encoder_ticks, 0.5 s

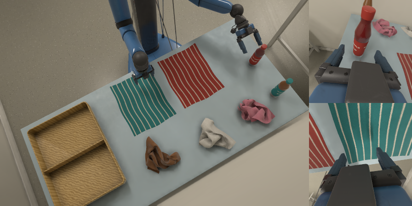R joints 8 -6 120 0 -114 -8, 382 -258 64, 0 0 -100, 0 -100 0, 94. L joints 30 -9 107 41 -44 -46, 540 368 104, 90 0 -43, 1 -100 0, 94. Torso joints 694. Base. Camera 934 -429 1318, -29 11 -95, 48 88 -4
2138,1980,3411,2048,753,1958,94,2394,1944,3262,2512,1547,1529,94,694,0,0,2048

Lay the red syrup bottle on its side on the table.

2138,1981,3410,2048,753,1958,94,2378,1967,3223,2516,1573,1525,84,694,0,0,2048
